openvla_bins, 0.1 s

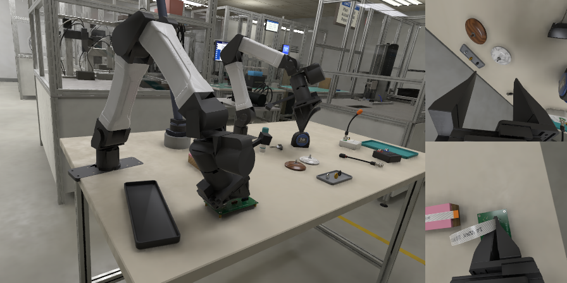R 81 122 650, 35 74 58, 58 32 -75, 0. L 329 -51 1021, 24 95 -22, 32 14 94, 75. Camera 330, 10 -95 -29

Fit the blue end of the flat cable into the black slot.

128 128 128 128 128 128 0 128 128 128 128 128 128 255
